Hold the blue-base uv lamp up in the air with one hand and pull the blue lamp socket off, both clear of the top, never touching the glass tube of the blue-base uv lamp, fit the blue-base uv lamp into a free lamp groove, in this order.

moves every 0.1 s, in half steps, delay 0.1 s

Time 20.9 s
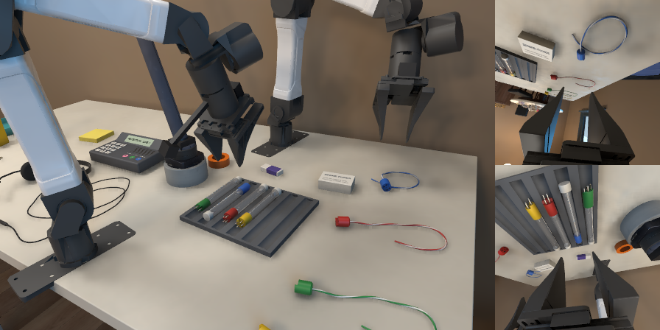C526 R488568399526590536419500559050 L573570411479579443593499464045

hold
hold
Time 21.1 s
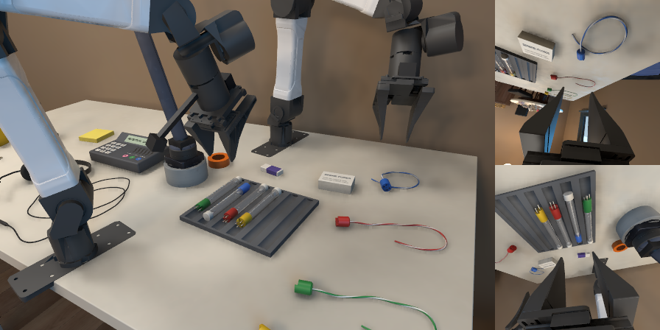C526 R487566397526590536419500559050 L572570411479579443593499464045

hold
hold
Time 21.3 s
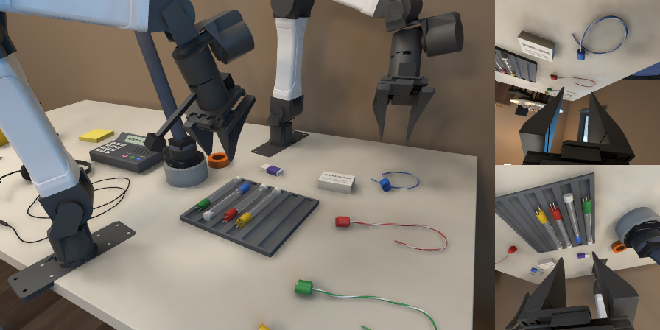C526 R487567397525590535419500559050 L572570411479579443593499464045

hold
hold
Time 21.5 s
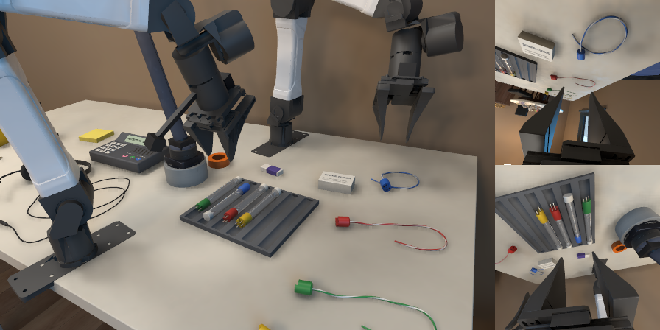C526 R487567397526590535419500559050 L573570411479579443593499464045

hold
hold
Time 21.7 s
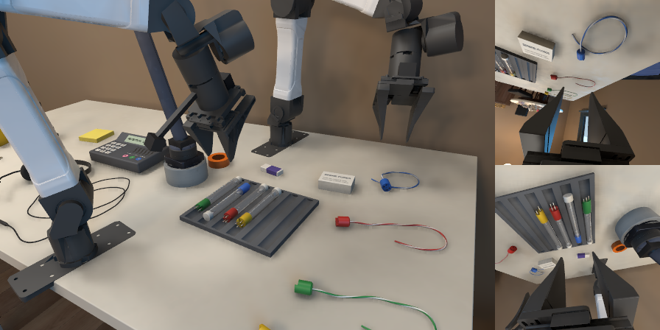C526 R487566397526590535419500559050 L573570411479579443593499464045

hold
hold
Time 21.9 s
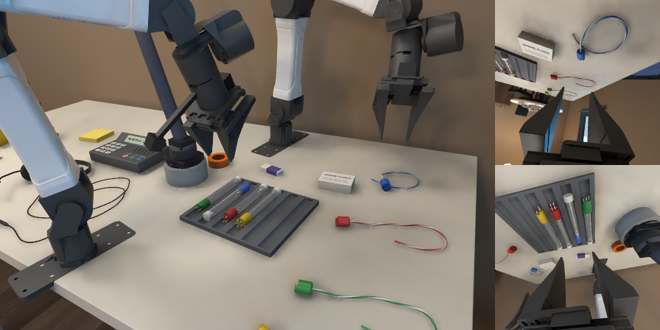C526 R487566397526590535419500559050 L573570411479579443593499464045

done
